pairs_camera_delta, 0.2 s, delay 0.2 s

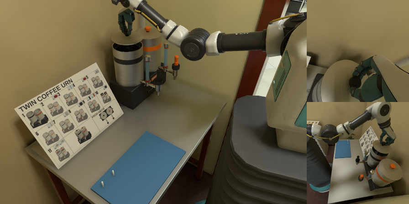R -124 -335 1075, 1 77 63, -58 -51 63, 23, tips 15 27 124, 25 64 125, 7 65 125, -10 42 56, -22 42 51. Base. Camera 833, 1 -77 -64

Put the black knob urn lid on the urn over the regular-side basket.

position x=-4 y=+15 z=+18 rotation rx=+0.4 ry=-0.2 rz=+0.7 grip=-15 thumb thumb_x=+3 thumb_y=+21 thumb_z=-7 index index_x=-2 index_y=-11 index_z=-4 middle middle_x=-1 middle_y=-10 middle_z=-4 ring ring_x=+0 ring_y=+0 ring_z=+0 little little_x=+0 little_y=+0 little_z=+0 | base forward=+0 left=+0 turn_left=+0.0
